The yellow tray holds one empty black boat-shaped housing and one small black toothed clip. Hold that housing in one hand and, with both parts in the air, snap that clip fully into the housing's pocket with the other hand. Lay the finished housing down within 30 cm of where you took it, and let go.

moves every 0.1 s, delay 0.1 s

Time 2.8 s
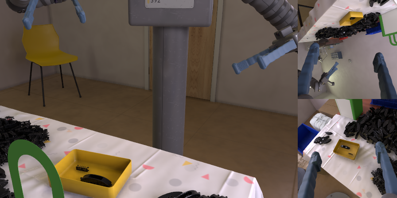C521 R439519440521561423402509481124e372507548 L564548438412539472514464408124e652542532

hold
R502504497501501500500 L497501497
R505510492502501500500 L493501492500501501500
R511522481504503500500 L484503482501503503500
R517535469508506500500 L474505471502505506500e485514458
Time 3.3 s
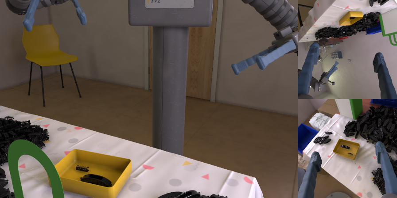C521 R439521438520562424402510482124e372509546 L563549437412539472513465407124e652543531

R524547459511508501500 L464506461503507509500e474521445
R530555453514510502469 L458506455503509511460e464525438
R532559451516511502500 L454506453503510512460e456525435
R533561450517513502500 L452506452503511513460e449522435
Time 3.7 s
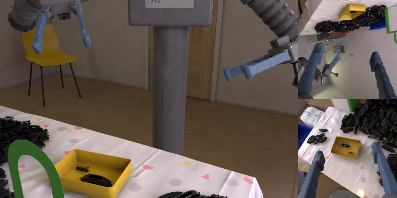C521 R446535426514571431401511492096e381524526 L552551425407531481509469405095e645548516

R532563451518513502500 L450506453503511513460e444518436
R531564452518514502500 L449505454503511514460e440513437
R530566454518514502500 L448505456504512514460e436507438
R529567455519515502500 L447505457504512514500
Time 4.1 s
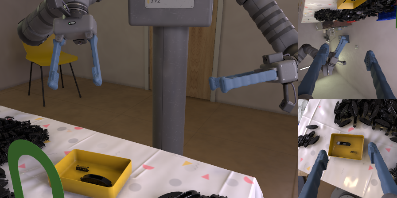C521 R456555410504583445401509508093e398533504 L537553410402517494501473404080e629554495

R527569458519515502500 L446504460504512514463
R525570461519514501500 L444503463504511514500
R521568468517513501500 L446501471503510513500
R516562476514511501500 L450500479503509511500e434481459
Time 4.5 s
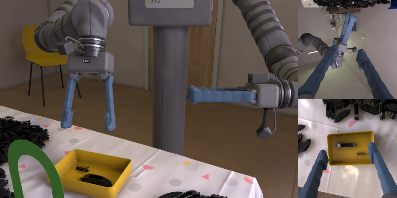C521 R465577396495593464403504525093e418536487 L520554397400501508492477403044e607553476

R511550484510508501500 L460500487502506507500e446485472
R506537491 L470500494502504504500
R502524496502503500500 L481500498
hold
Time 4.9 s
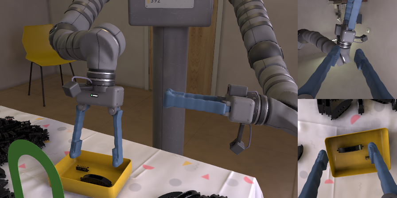C521 R468592391491597476406500533093e433536479 L508554393402492515487479403033e588548465

hold
hold
R499501500
hold
hold
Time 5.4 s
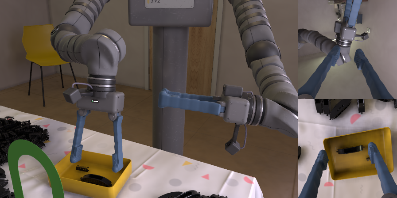C521 R468594391491597476406500534093e434536480 L506554393402492515486479403033e586547464

R498503500
R495508500
R494516500
R495524500
R497527500
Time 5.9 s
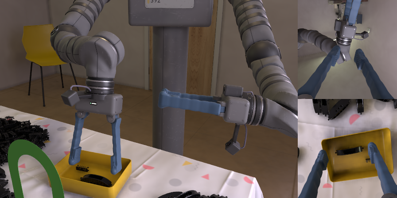C521 R467596391491597476406500534093e433537480 L506554393402492515487479403033e586547464

R499526500
R499521500
R500515500
R500510500
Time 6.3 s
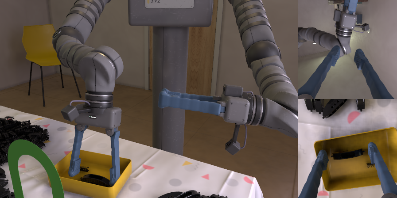C521 R466604391491597476406500534093e435539481 L506554393402492515487479403033e586547464

hold
R500502500
R500500500500500500485
hold
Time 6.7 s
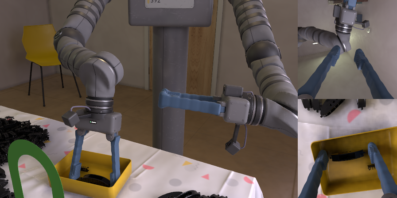C521 R466607391491597476406500534093e435540481 L506554393402492515487479403033e586547464

hold
hold
hold
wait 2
R500500500500500500493
